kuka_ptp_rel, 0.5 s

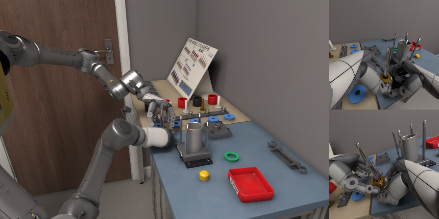R joints 30 25 -59 109 -10 -59 124, 619 51 16, 31 75 -59, 93 -38 0, 27, tips 13 20 134, 18 77 135, 7 48 68, -11 47 60. L joints 52 55 -70 116 35 -37 93, 621 58 48, -9 -60 -79, -99 15 0, 27, tips 14 -20 134, 17 -79 136, 7 -48 72, -11 -45 64. Torso joints 652. Base. Camera 444 -740 500, 21 89 -42, 97 -24 -2

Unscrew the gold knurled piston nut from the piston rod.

R: PTP_REL {A1 0.05, A2 0.01, A3 0.01, A4 0.11, A5 0.06, A6 -0.12, A7 -0.03}
R: GRIP(12.4)
R: SET_thumb({thumb_x 0.0, thumb_y -0.9, thumb_z -0.1})
L: PTP_REL {A1 18.30, A2 2.29, A3 -18.33, A4 -5.81, A5 34.05, A6 18.24, A7 -30.42}
L: GRIP(25.5)
L: SET_thumb({thumb_x 0.4, thumb_y -1.5, thumb_z 0.0})
L: SET_middle({middle_x 0.0, middle_y 1.1, middle_z 5.6})
L: SET_ring({ring_x 0.0, ring_y 1.2, ring_z 4.0})
